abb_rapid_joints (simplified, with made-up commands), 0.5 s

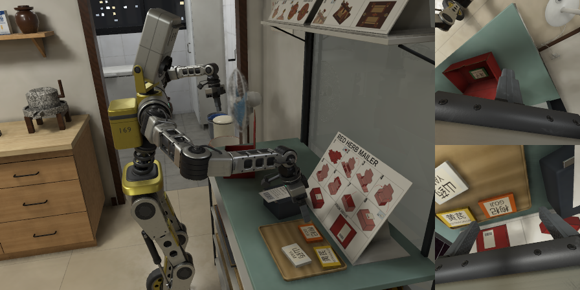R joints 68 74 -76 86 80 -66 18, 490 -470 100, 29 -2 -96, 9 100 1, 107. L joints 118 77 -108 116 104 -86 -11, 385 313 237, 10 -17 -98, 76 65 -4, 0. Torso joints 460. Base. Camera 51 -1357 754, 17 90 -39, 98 -21 -6
T_ROB_R: MoveAbsJ [68.0,73.8,-76.0,85.6,79.6,-66.2,18.1], v10, fine, tool0;
T_ROB_R: g_MoveTo 106.7;
T_ROB_L: MoveAbsJ [118.4,77.5,-108.2,115.7,103.9,-85.5,-11.3], v10, fine, tool0;
T_ROB_L: g_MoveTo 0.0;
Set_torso [460.1];
Set_base [0.0,0.0,0.0];

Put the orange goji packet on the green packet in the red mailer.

T_ROB_R: MoveAbsJ [65.9,72.9,-76.0,80.2,81.0,-62.3,11.9], v60, fine, tool0;
T_ROB_L: MoveAbsJ [118.4,77.4,-108.2,115.6,103.9,-85.6,-11.3], v10, fine, tool0;
Set_base [-0.1,0.0,0.0];
